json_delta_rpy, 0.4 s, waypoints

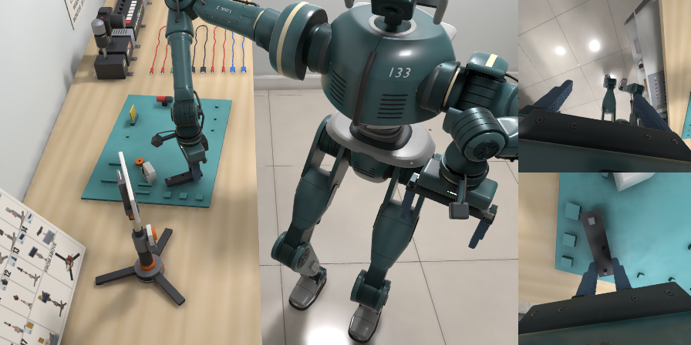R 277 -399 42, 0 2 -100, -55 -83 -1, 27. L 387 253 353, 0 0 -100, 0 -100 0, 110. Base. Camera 1003 269 1025, -59 -37 -71, -53 85 0

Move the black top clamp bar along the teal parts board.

{"right": {"position": {"x": 0.0, "y": 0.0, "z": -2.0}, "rotation": {"roll": -0.1, "pitch": 0.0, "yaw": 0.1}, "grip": 0.00}, "left": {"position": {"x": 0.0, "y": 0.2, "z": -0.1}}}
